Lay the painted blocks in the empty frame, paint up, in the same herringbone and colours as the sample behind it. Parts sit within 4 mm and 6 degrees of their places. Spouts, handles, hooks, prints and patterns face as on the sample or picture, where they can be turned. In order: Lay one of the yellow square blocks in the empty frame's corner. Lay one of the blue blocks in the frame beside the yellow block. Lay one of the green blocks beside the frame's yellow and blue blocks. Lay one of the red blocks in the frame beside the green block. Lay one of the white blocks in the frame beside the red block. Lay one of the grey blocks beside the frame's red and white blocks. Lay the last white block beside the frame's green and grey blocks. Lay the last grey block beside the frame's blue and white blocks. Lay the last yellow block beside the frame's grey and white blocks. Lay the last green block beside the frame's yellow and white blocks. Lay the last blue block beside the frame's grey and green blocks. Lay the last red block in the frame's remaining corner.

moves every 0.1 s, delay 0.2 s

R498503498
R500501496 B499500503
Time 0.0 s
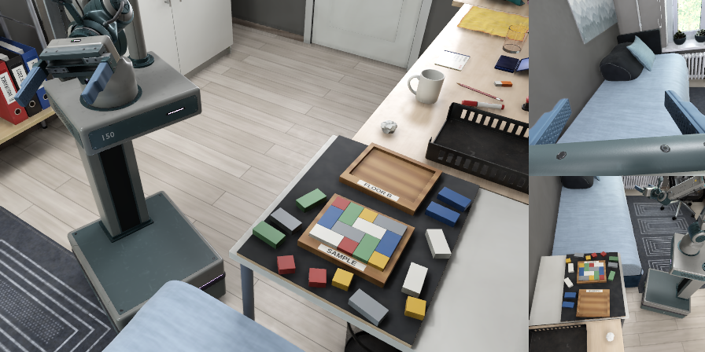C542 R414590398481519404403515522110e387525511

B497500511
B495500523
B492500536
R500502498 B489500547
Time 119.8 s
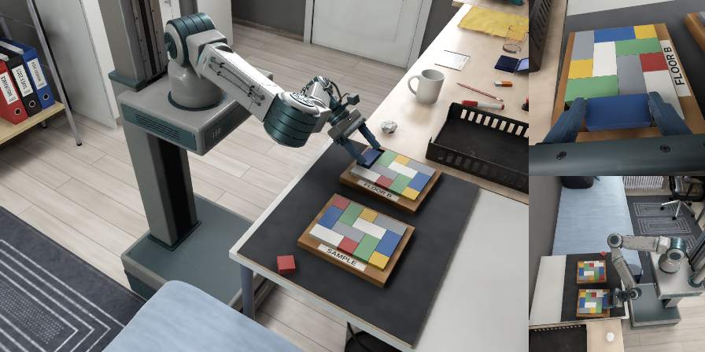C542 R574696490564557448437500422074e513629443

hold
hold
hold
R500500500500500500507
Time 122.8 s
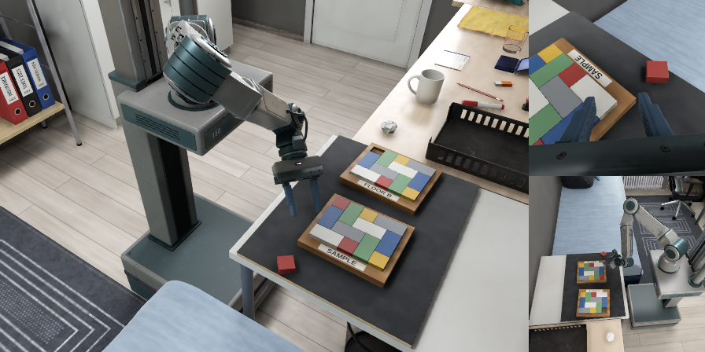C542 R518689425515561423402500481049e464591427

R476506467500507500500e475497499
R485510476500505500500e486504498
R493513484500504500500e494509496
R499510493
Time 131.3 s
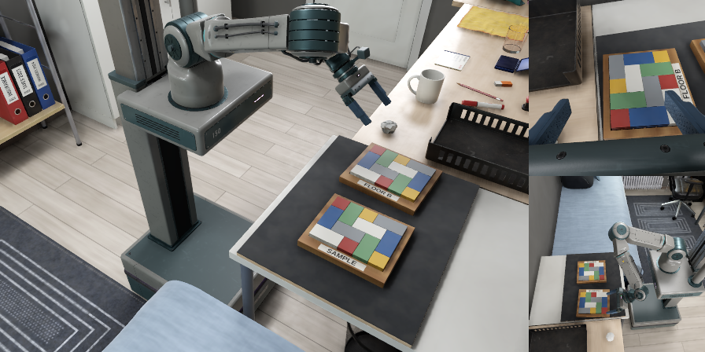C542 R577666504562561451438501422110e522587459

hold
hold
hold
hold
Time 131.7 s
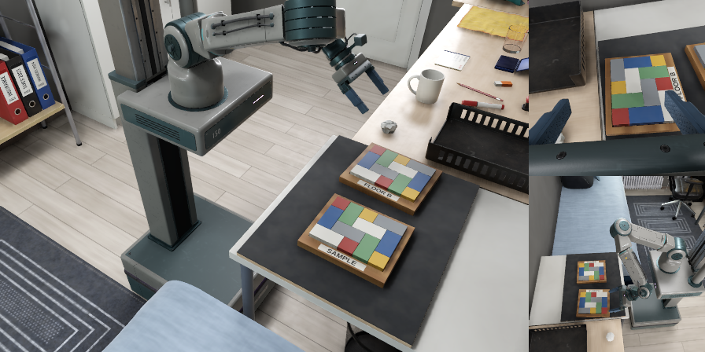C542 R575662506562561451438500422110e521584460

hold
hold
hold
hold
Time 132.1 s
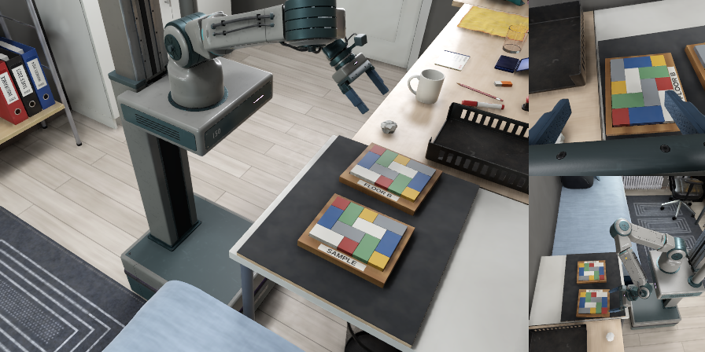C542 R575662506562561451438500422110e521584460

hold
hold
hold
hold
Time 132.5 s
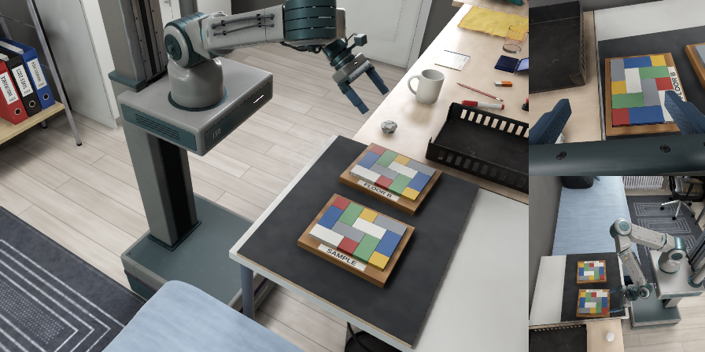C542 R575662506562561451438500422110e521584460

done
